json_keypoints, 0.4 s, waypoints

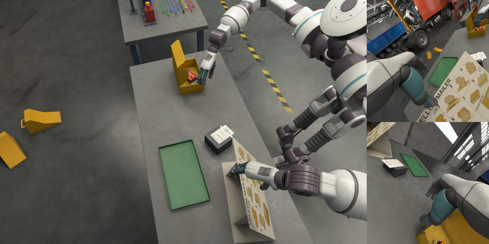R 606 -341 968, 14 11 -98, 75 64 18, 65, tips 21 15 153, 30 101 155, 6 101 155. L 649 422 1164, 13 -12 -98, -76 63 -18, 90, tips 21 -3 153, 30 -113 155, 6 -113 154. Base. Camera 922 785 2149, -7 -58 -81, -97 23 -8
{"right": {"points": [590.0, -354.0, 1086.5, 574.6, -368.0, 960.9, 638.2, -313.6, 975.8], "thumb": [21.4, 15.2, 153.5], "index": [30.1, 100.5, 154.8], "middle": [6.1, 100.6, 154.7]}, "left": {"points": [633.5, 436.4, 1282.0, 608.0, 456.7, 1154.2, 690.9, 387.7, 1173.6], "thumb": [21.3, -3.0, 152.9], "index": [30.0, -112.8, 154.6], "middle": [5.6, -113.2, 154.4]}, "base": [0.0, 0.0, 0.000]}

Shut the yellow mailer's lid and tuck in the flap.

{"right": {"points": [590.1, -354.4, 1086.4, 574.6, -368.2, 960.9, 638.1, -314.0, 975.7], "thumb": [21.1, 14.8, 153.5], "index": [30.1, 100.6, 154.8]}, "left": {"points": [633.2, 435.6, 1282.7, 607.6, 456.1, 1154.9, 690.7, 387.0, 1174.3], "thumb": [21.2, -2.9, 152.9], "index": [30.0, -113.0, 154.6], "middle": [5.6, -113.8, 154.4]}, "base": [-11.7, -64.6, 0.001]}
